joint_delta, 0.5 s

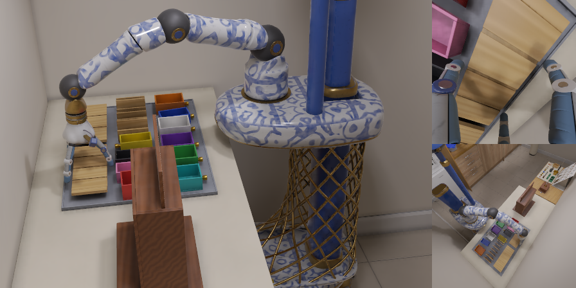R joints -25 63 -15 60 16 58 8, 647 183 849, 2 0 -100, 100 2 2, 142, tips 0 -82 147, 71 41 147, -71 41 147. Torso joints 557. Base. Camera 430 1881 1871, -9 -86 -50, -99 12 -3

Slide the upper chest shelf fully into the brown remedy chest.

R502509502501501490499485t500506501i493495501m507496501 B500500500
